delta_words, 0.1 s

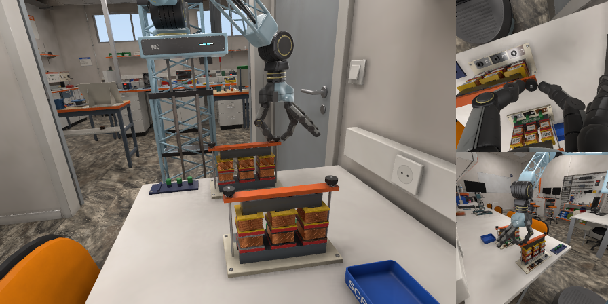R 155 233 792, 3 100 -1, 97 -3 -23, 25, tips 0 -25 176, 30 124 157, 0 23 178, -30 125 157. Camera 430, -2 34 94, 100 6 0

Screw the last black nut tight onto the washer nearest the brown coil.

R right 0 cw 6 close 6t500504500i500500500m500497500r500500500
